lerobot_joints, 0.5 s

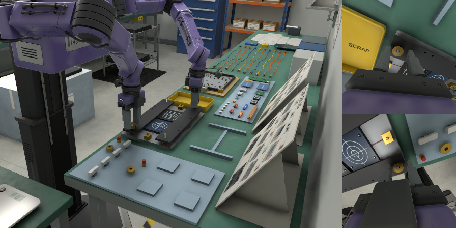R joints 100 2 54 114 -79 -64 140, 292 28 62, 1 0 -100, -21 -98 0, 40. L joints 102 67 48 112 -79 -70 -100, 426 318 64, 0 0 -100, 25 -97 0, 40. Torso joints 822. Base. Camera 846 -834 597, -38 82 -44, 90 44 4
{"right_j1.pos": 99.7, "right_j2.pos": 2.3, "right_j3.pos": 54.4, "right_j4.pos": 114.5, "right_j5.pos": -79.1, "right_j6.pos": -63.6, "right_j7.pos": 140.5, "right_grip.pos": 43, "left_j1.pos": 101.9, "left_j2.pos": 66.6, "left_j3.pos": 47.9, "left_j4.pos": 112.3, "left_j5.pos": -78.8, "left_j6.pos": -69.7, "left_j7.pos": -100.4, "left_grip.pos": 43, "t1.pos": 822.0, "forward.pos": 0.0, "left.pos": 0.0, "turn_left.pos": 0.0}

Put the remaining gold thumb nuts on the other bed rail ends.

{"right_j1.pos": 100.7, "right_j2.pos": 22.0, "right_j3.pos": 53.7, "right_j4.pos": 120.0, "right_j5.pos": -79.6, "right_j6.pos": -67.4, "right_j7.pos": 86.1, "right_grip.pos": 43, "left_j1.pos": 103.6, "left_j2.pos": 54.8, "left_j3.pos": 47.8, "left_j4.pos": 122.3, "left_j5.pos": -81.5, "left_j6.pos": -70.2, "left_j7.pos": -49.9, "left_grip.pos": 43, "t1.pos": 823.3, "forward.pos": -0.1, "left.pos": 0.0, "turn_left.pos": 0.0}
